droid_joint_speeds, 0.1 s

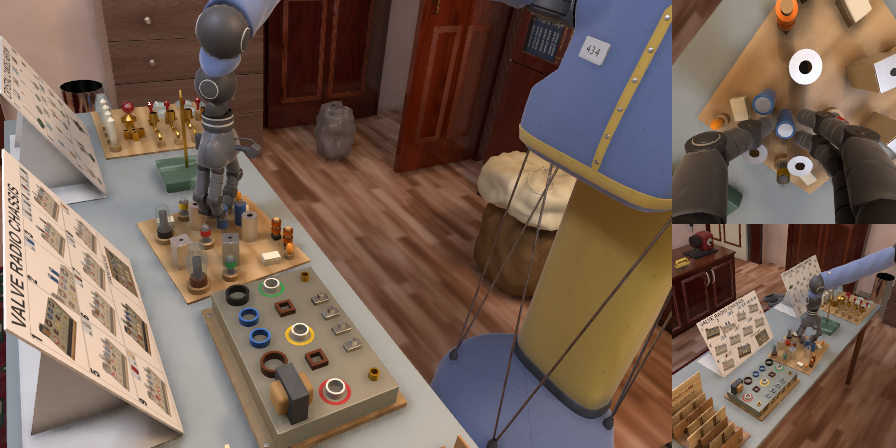R joints 105 38 -124 91 -65 11 97, 833 -306 60, 0 0 -100, 71 71 0, 27, tips 0 -25 177, 15 24 178, -15 24 178. Torso joints 691. Base. Camera 1089 617 651, -42 -72 -55, -89 46 8

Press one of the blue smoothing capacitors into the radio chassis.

[-0.01, 0.01, -0.01, 0.00, 0.01, -0.01, -0.01, 0.89, 0.000, 0.000, 0.000, 0.000, 0.000, 0.000, 0.000, 0.000, 0.000, 0.000, 0.000, 0.000, 0.00]
